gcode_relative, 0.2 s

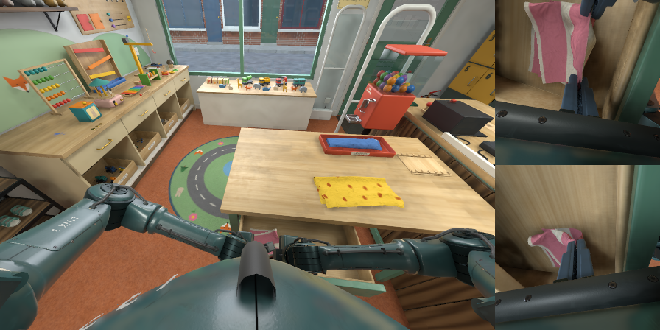R 312 -98 738, 31 18 -93, -95 7 -31, 2. L 317 -2 734, 28 -23 -93, -95 8 -30, 3. Base. Head 2 44. Camera 111 3 1367, 72 3 -69, 4 -100 0

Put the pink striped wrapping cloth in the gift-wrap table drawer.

T1 G91 G1 X-5.6 Y0.1 Z-6.6 A0.5 B2.0 C0.0 S1.4
T2 G91 G1 X-5.6 Y0.1 Z-6.8 A0.2 B2.1 C0.0 S2.3
